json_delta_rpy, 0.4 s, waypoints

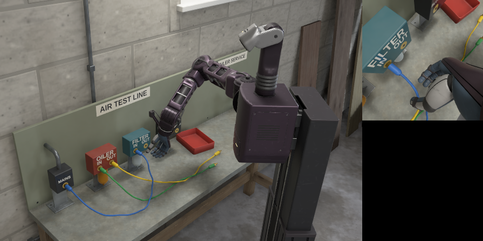R 417 -290 172, 63 29 -72, -43 -64 -64, 30, tips 13 18 104, 18 60 105, 3 60 105, -10 61 102, -23 63 92. Base. Camera 347 1103 1096, -3 -87 -48, -100 2 3

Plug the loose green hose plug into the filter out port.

{"arm": {"position": {"x": -52.5, "y": -23.1, "z": -16.8}, "rotation": {"roll": -5.2, "pitch": 6.3, "yaw": -19.9}, "grip": 0.38, "thumb": {"thumb_x": -0.5, "thumb_y": -0.7, "thumb_z": 0.0}, "index": {"index_x": 0.0, "index_y": 0.1, "index_z": 0.0}, "middle": {"middle_x": 0.0, "middle_y": 0.1, "middle_z": 0.0}, "ring": {"ring_x": 0.0, "ring_y": 0.1, "ring_z": 0.0}, "little": {"little_x": 0.0, "little_y": 0.2, "little_z": 0.0}}, "base": {"forward": 0.1, "left": -0.1, "turn_left": 0.0}}
